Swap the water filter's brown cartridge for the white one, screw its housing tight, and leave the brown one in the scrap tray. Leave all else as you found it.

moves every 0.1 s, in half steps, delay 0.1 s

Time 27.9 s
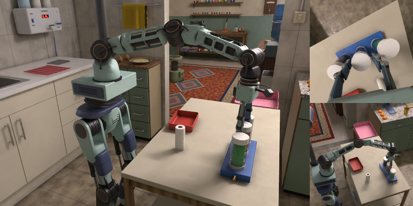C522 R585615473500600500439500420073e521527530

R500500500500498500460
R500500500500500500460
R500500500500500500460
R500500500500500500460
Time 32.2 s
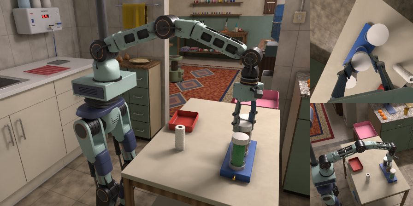C522 R585614474500600500410500457058e511519513

R500498500500424500500e492504480
R500500500500454500500e481510463
R500500500500476500500e480510464
R501496499
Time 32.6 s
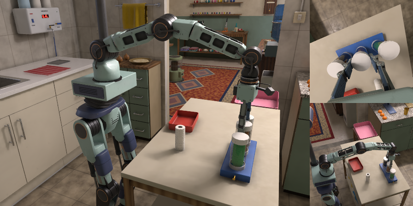C522 R585614474500600500449500414058e508520508

R500494500
R500492500
R499492499
hold
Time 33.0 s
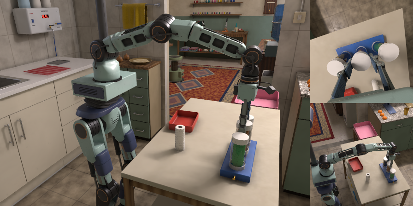C522 R585612473500600500453500412058e507520506

hold
hold
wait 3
R500472500
R500442500
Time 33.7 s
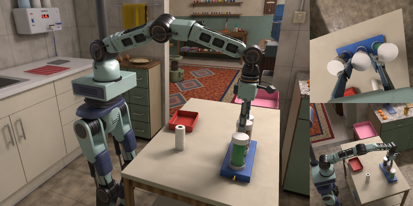C522 R585612473500600500453500412058e507520506

R500418500
R499410501
R500404500497500503500
R494408503493500504500e498474513
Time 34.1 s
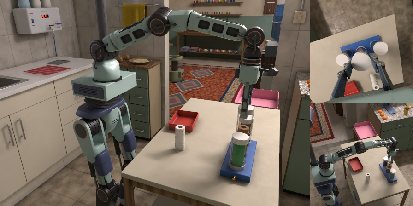C522 R585593473500600500453500412058e505513508

R470430506493504504500
R442458505493508504500
R421498506496510504500
R413534510497510503500
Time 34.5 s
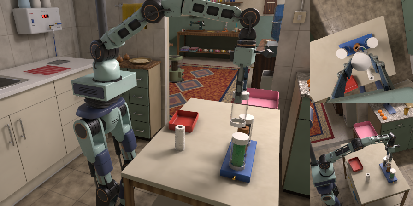C522 R579581474498600494450494414058e499501510

R412556506500512503500
R417560499501512501500
R428570482503512500500
R443576468504512499500
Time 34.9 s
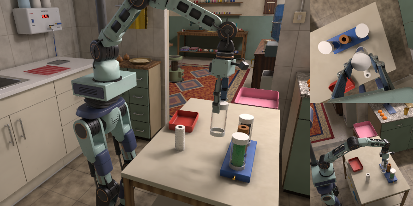C522 R558593474496600493442492419058e487489509

R459588462506512497500
R473588465504510496500
R485574478506504495500
R493556493506500495500
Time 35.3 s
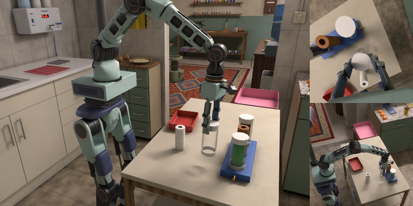C522 R550611467498600498435497424058e484493501

R499528499
R500508500
hold
hold
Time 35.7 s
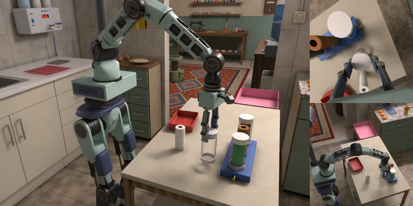C522 R550617466500600500436500424058e484497498

hold
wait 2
R500518500
R500534500
R500536500
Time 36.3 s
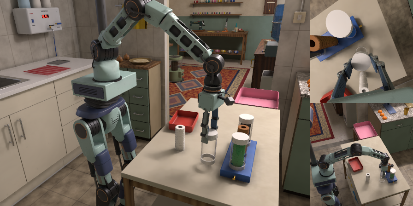C522 R549620466500600500436500423058e485498497

R500522500500500500522
R500510500
R500504500
hold
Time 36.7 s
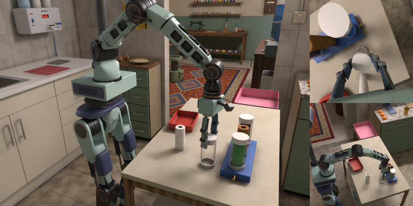C522 R550624466500600500436500423069e486501496

hold
hold
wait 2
R500470500
R501440501
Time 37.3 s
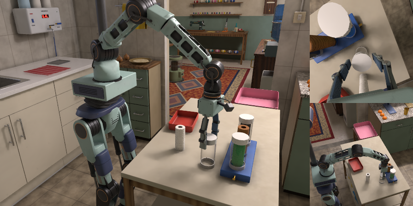C522 R550624466500600500436500423080e486501496

R508416506
R518410511500500497482
R526432514493496490500
R528464515487492480500
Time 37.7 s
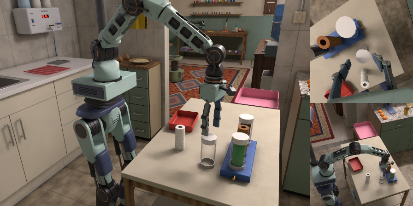C522 R551610467500600500436500423080e482493500

R528484518484490474500
R528492515481488471500e470464520
R531498515480488470500e477470519
R533502518480488470500e491472528
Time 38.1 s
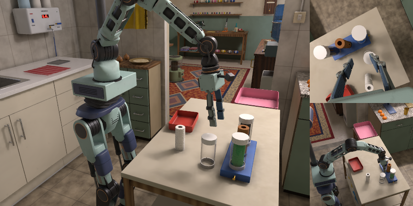C522 R558602471519597488442502419062e477484506

R536506521480488470500e510476540
R539508524481486468500e529482555
R537510525483488470500
R536510524483488473500
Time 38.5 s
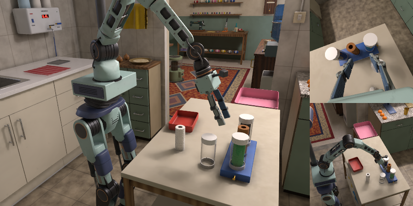C522 R565603475543588477450502413062e479479514

R532508519484490477500
R525504512488494481500
R514500506492496488500
hold
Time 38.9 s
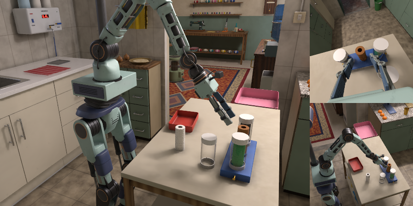C522 R572605480559576472457501410062e491480530

hold
hold
hold
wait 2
R514520492
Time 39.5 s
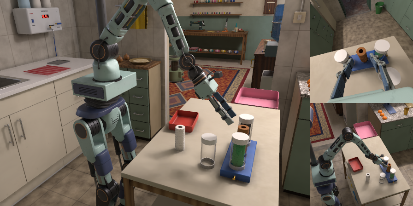C522 R572605480561574471457500410062e492481532

R530542483
R542556477
R543558476
R536552480
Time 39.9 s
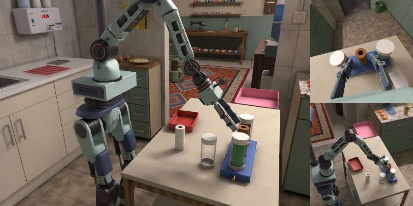C522 R578613477561574471457500410062e499488529

R529542484
R519522491
R506506497
hold
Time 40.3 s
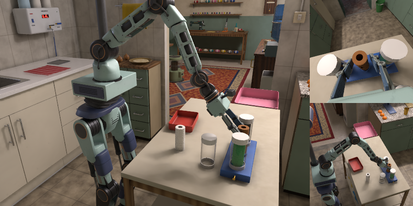C522 R584622473561574471457500410062e505497526

R499500501500500500460
R500500500500500500460
R500500500500500500460
R500498500500500500460
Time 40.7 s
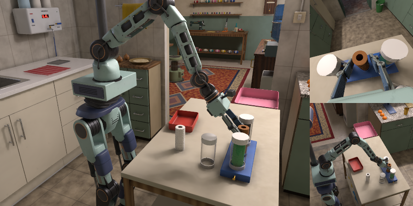C522 R584622473561574471457500410055e505497526

R500500500500500500460
R500500500500500500490
R500500500500500500490
R500500500500500500490
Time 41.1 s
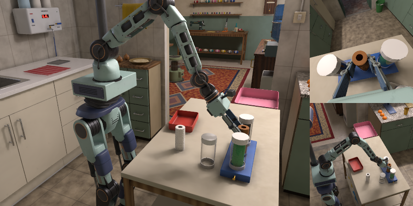C522 R584622473561574471457500410042e505497526

hold
hold
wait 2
R500476500
R499454501
